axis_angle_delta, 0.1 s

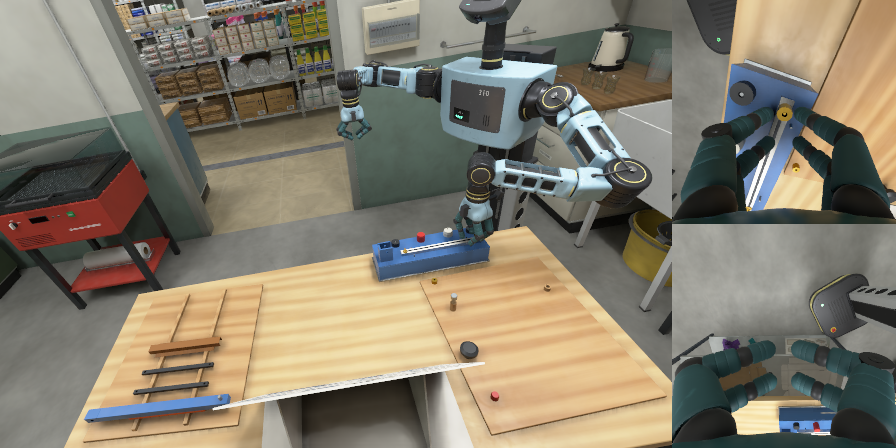R 362 -340 235, 0 0 -100, -87 50 0, 13, tips 19 -15 109, 19 14 109, -19 15 109, -19 -15 109. L 386 224 94, 0 -1 -100, 19 98 -1, 21, tips 19 18 131, 19 -19 131, -19 -18 131, -19 18 131. Base. Camera 1083 678 770, -39 -70 -60, -81 57 -14

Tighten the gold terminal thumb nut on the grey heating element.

right position: 0.0 0.0 0.0; gripper: 1.2; thumb: 0.0 0.1 0.0; index: 0.0 0.0 0.0; middle: 0.0 -0.1 0.0; ring: 0.0 0.0 0.0
left position: 0.1 0.6 0.0; rotation: 0.00 0.00 1.00 16.5; gripper: 2.0; index: 0.0 0.0 0.0; middle: 0.0 0.0 0.0; ring: 0.0 0.0 0.0
base: 0.0 0.0 0.0
